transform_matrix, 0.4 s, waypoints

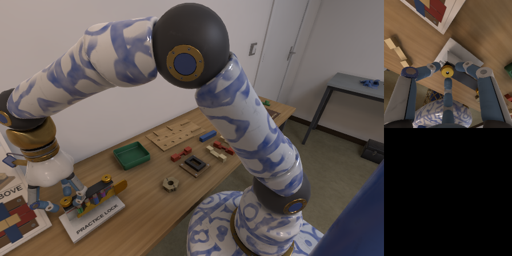R 400 365 107, -1 0 -100, 25 -97 0, 35, tips 0 -25 147, 21 13 146, -22 13 147. Base. Camera -22 335 529, 63 -56 -54, -64 -77 5
matrix: 0.968 0.251 -0.010 0.400 0.251 -0.968 -0.004 0.365 -0.010 0.001 -1.000 0.107; gripper: 0.035; thumb: 0.000 -0.025 0.147; index: 0.021 0.013 0.146; middle: -0.022 0.013 0.147
base: 0.000 0.000 0.000

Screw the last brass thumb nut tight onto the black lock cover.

matrix: 0.968 0.251 -0.009 0.400 0.251 -0.968 -0.004 0.365 -0.010 0.001 -1.000 0.107; gripper: 0.020; thumb: 0.000 -0.016 0.147; index: 0.016 0.009 0.147; middle: -0.015 0.009 0.147
